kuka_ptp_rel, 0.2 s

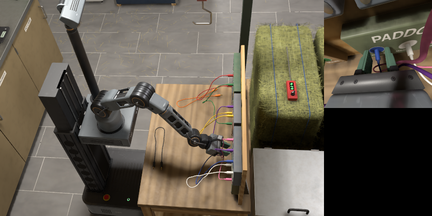R joints 16 48 91 -38 -23 -152, 706 -138 107, 87 0 -50, 0 -100 0, 34. Torso joints 524. Base. Camera 700 -1161 1812, -17 59 -79, 98 14 -10

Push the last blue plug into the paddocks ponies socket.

PTP_REL {A1 -0.09, A2 0.09, A3 -0.07, A4 0.22, A5 0.03, A6 -0.16}
GRIP(35.0)
